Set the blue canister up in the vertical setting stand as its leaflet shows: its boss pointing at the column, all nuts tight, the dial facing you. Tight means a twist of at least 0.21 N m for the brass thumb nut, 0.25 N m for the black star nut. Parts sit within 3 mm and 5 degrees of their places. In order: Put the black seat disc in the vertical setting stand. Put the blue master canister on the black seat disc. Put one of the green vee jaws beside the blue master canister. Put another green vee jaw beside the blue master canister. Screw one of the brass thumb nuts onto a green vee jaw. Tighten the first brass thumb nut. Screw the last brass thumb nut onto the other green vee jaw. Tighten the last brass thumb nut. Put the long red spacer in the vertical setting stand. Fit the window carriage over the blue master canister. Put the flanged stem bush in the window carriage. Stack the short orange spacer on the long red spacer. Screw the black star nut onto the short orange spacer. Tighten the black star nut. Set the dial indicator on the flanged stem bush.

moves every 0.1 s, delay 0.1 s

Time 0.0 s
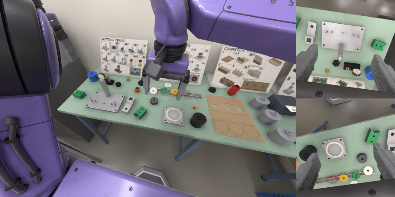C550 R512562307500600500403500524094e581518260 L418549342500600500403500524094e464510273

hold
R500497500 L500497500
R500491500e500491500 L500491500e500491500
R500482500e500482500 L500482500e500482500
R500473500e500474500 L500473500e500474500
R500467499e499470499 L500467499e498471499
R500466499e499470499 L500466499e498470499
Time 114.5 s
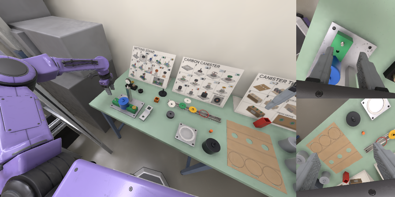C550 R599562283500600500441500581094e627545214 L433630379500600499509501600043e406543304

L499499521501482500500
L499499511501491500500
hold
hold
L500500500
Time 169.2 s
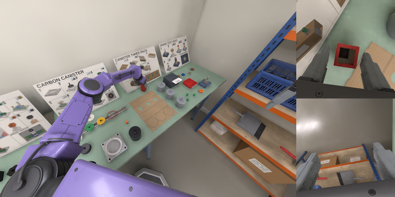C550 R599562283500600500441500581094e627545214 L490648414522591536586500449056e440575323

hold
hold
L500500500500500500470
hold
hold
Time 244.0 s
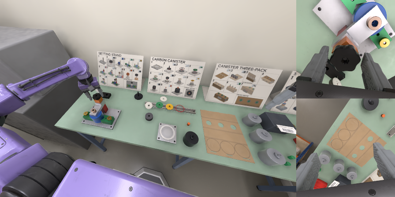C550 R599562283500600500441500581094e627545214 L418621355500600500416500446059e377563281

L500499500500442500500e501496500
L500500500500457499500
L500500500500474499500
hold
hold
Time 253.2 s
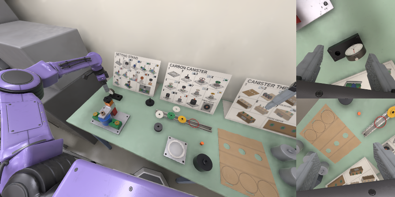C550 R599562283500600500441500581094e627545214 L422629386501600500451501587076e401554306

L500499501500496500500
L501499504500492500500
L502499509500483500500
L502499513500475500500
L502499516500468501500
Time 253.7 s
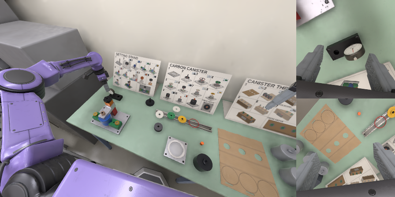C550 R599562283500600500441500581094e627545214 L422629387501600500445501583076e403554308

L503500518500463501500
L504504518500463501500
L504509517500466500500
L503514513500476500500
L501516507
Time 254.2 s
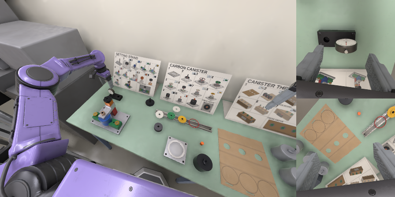C550 R599562283500600500441500581094e627545214 L423629393500600500413500549076e411555313

L500512503
hold
hold
hold
hold
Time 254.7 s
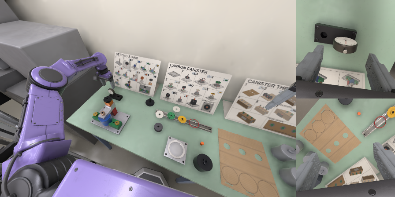C550 R599562283500600500441500581094e627545214 L423634395500600500408500538076e414557315

hold
L500505500
L500511500
L500521499501499500500e497510502
L501529500
L501534500
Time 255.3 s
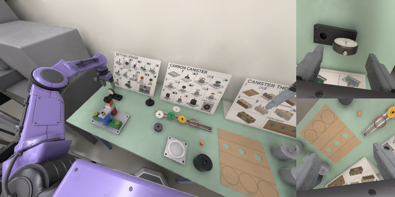C550 R599562283500600500441500581094e627545214 L423637395500600500408500538076e414558315

L500534500
L500528500
L500521500
L500513500
hold
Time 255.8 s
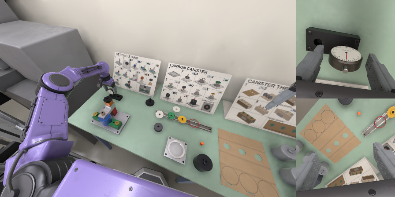C550 R599562283500600500441500581094e627545214 L423649395500600500407500538076e415564317

hold
hold
hold
L500500500500500500469
hold
hold
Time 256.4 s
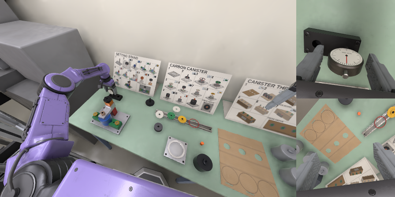C550 R599562283500600500441500581094e627545214 L424650395500600501407500538070e415565317

hold
L500496500
L500490500
L500478499
L500463498
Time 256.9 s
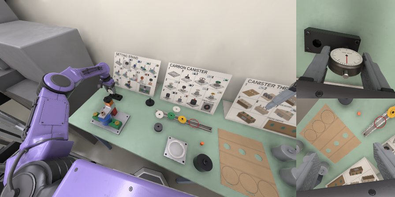C550 R599562283500600500441500581094e627545214 L424650395500600501407500538055e415565317

L498450492
L494443482e477465479
L489444469e466463470
L484451457e458466461
L482459447499500500500e453472454
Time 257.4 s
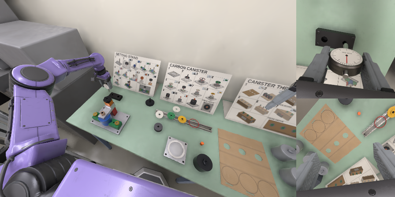C550 R599562283500600500441500581094e627545214 L421630389500600501407500538055e408553311

L482468440e451481449
L486473436e452490446
L493476434e455498445
L502478436e462504449
L511479440498501500500e467514457
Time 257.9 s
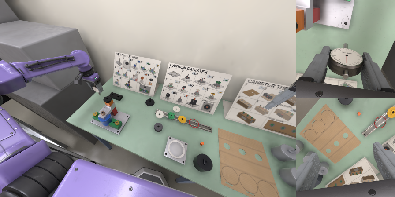C550 R599562283500600500441500581094e627545214 L415617366500600502407499537055e389545290

L518481444e466544469
L524481445e469566478
L527482446e476572486
L527485448e486561491
L526491451
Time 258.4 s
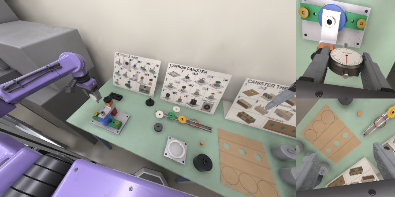C550 R599562283500600500441500581094e627545214 L424609343501600500408500538055e375563276

L519502464
L511509479
L504510492
hold
hold
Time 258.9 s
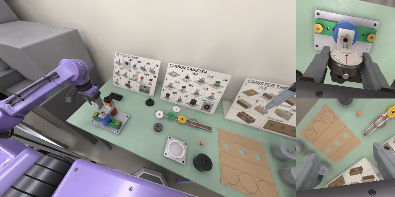C550 R599562283500600500441500581094e627545214 L430611332500600500408500538055e373577274

hold
hold
L501499499
hold
hold
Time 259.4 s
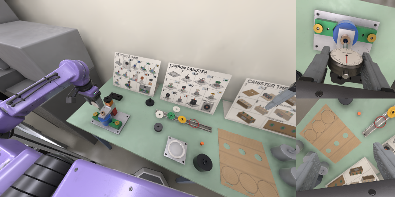C550 R599562283500600500441500581094e627545214 L430611332500600500407500538055e373577274

hold
hold
L501499499
hold
hold
hold
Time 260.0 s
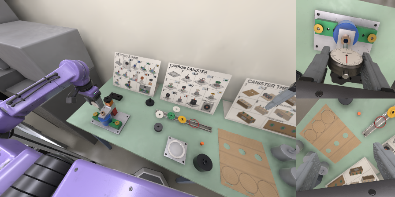C550 R599562283500600500441500581094e627545214 L430611332500600500407500538055e373577274

L500507501
L500514502
L500520501e499503498
L500520501500500501500e499503497
L500518500e498501497
L500514500
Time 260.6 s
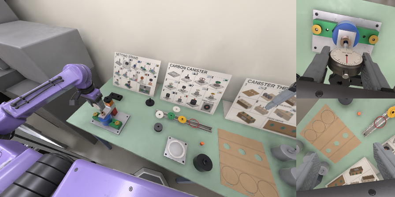C550 R599562283500600500441500581094e627545214 L430616332500600499407500538055e373578273

hold
hold
hold
hold
L500503500
L500507499
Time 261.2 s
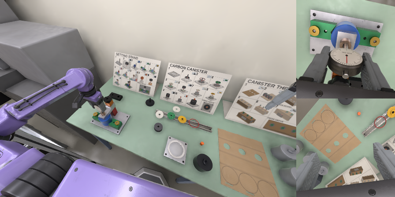C550 R599562283500600500441500581094e627545214 L430620332499600500407499538055e373579273

L500509499
L500510499
hold
hold
hold
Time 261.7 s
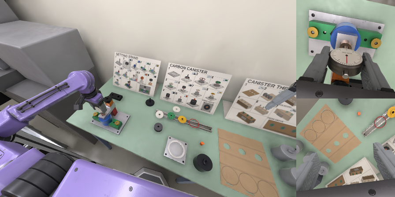C550 R599562283500600500441500581094e627545214 L430623332499600500407499538055e373580272

hold
L500501500500500500535
hold
hold
hold
hold
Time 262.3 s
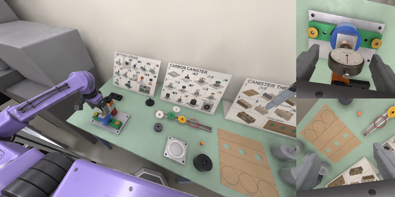C550 R599562283500600500441500581094e627545214 L430623332499600500407499538090e373580272

hold
hold
hold
L499500500
hold
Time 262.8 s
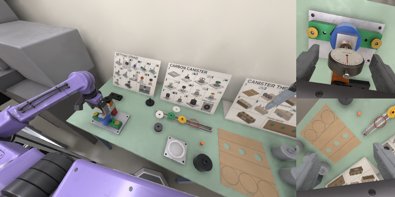C550 R599562283500600500441500581094e627545214 L430623332499600500407499538090e373580272

hold
hold
L500493500
L500485500
L500471500
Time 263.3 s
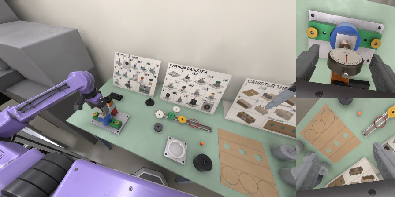C550 R599562283500600500441500581094e627545214 L430623332499600500407499538090e373581272

L501459500
L505447498500500499500
L511444494
L524452488e506469513
L535466482e509467514
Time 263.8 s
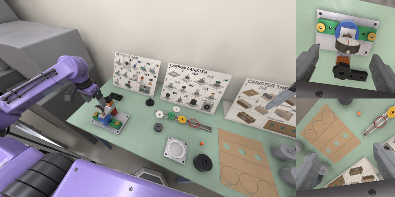C550 R599562283500600500441500581094e627545214 L432605332500600500407500538090e373574275

L536480482499500500500e509474514
L529489486e507478509
L518494491e505487506
hold
hold
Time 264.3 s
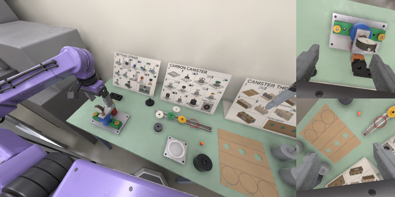C550 R599562283500600500441500581094e627545214 L443597326500600500407500538090e376563279

hold
hold
hold
hold
hold
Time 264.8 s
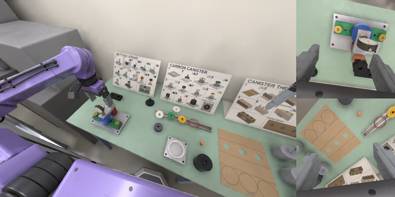C550 R599562283500600500441500581094e627545214 L443597326500600499407500538090e376563279

hold
hold
hold
hold
hold
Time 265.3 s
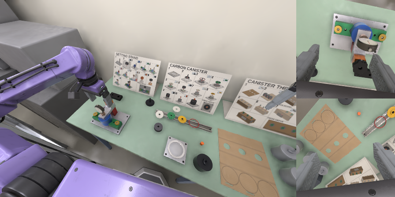C550 R599562283500600500441500581094e627545214 L443597326500600499407500538090e376563279

done
